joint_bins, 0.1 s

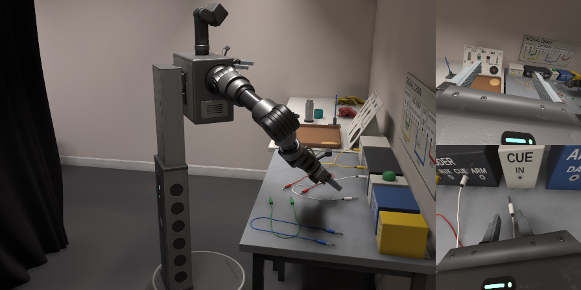R joints 28 80 -81 120 19 -49 -95, 448 -490 885, 74 -17 -65, -23 -97 0, 34. L joints -30 65 58 144 -36 2 -87, 420 354 1272, 81 -59 -7, -59 -81 -7, 110. Torso joints 804. Base. Camera -487 -1811 1551, 30 91 -30, 95 -32 -2

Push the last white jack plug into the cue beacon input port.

129 126 129 124 124 129 131 78 128 128 128 128 128 128 128 255 128 128 128 128
